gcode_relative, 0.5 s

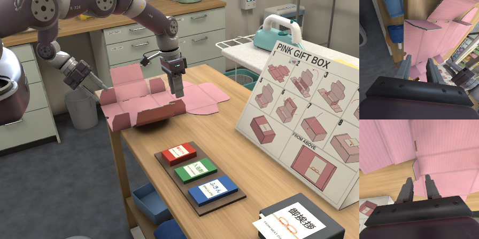R 599 -28 88, 6 -8 -100, 10 99 -7, 33. L 377 139 84, 55 -39 -74, 78 -8 62, 40. Base. Camera 122 -992 596, 39 78 -50, 87 -48 -7

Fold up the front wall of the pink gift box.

T1 G91 G1 X4.1 Y-6.7 Z-40.2 A0.1 B0.5 C-0.4 S0.0
T2 G91 G1 X-0.3 Y0.5 Z0.1
